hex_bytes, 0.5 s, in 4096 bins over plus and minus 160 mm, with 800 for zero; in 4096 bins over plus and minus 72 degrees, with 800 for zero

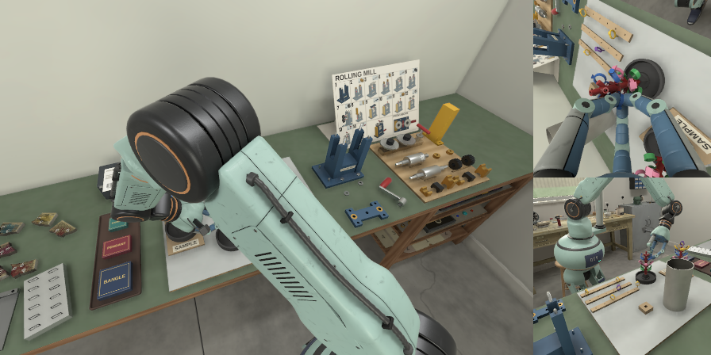R -139 609 412, 56 76 35, -74 64 -19, 0, tips 0 -8 146, 5 3 146, -6 4 146. Base. Camera 736, 0 73 69, 100 0 0

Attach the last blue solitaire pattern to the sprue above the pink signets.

8057BA7957EB7B67B1FFF800800800800800800800800800800800800
